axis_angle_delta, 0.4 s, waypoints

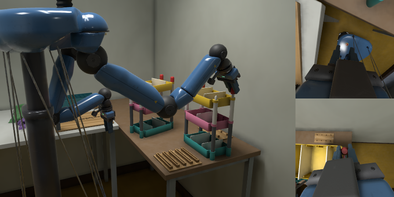R 733 -260 343, 58 12 -81, 20 -98 0, 23. L 262 247 37, 7 2 -100, 18 -98 0, 30. Base. Camera -144 -1189 636, 40 88 -27, 91 -42 -1

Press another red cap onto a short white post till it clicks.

right position: -0.1 0.0 -2.4; gripper: 0.0
left position: 0.0 0.0 0.0; rotation: 0.40 -0.75 0.52 0.1
base: 0.0 0.0 0.0
